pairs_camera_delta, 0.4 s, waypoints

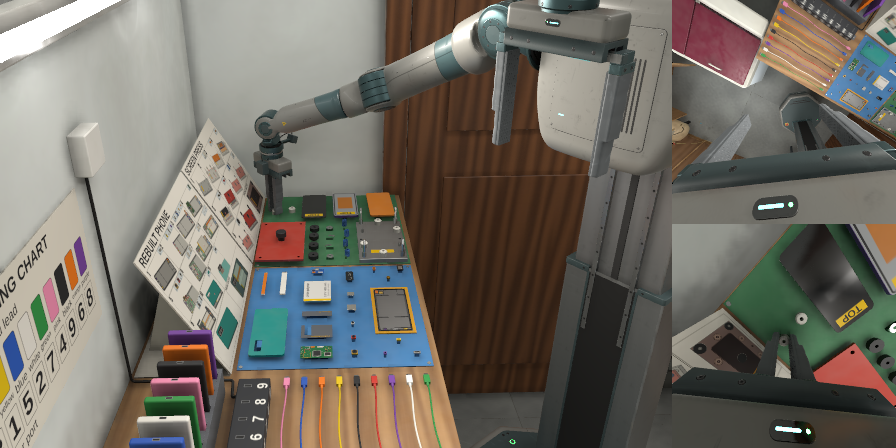R -179 -46 1896, 2 89 46, 64 34 -68, 19. L 258 -92 781, 2 89 46, -62 -35 70, 128. Base. Camera 843, -2 -89 -46

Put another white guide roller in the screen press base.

R: position x=-1 y=-16 z=-8 rotation rx=+0.0 ry=-0.5 rz=-0.3 grip=-18 | L: position x=+0 y=+0 z=+0 | base forward=+0 left=+0 turn_left=+0.1
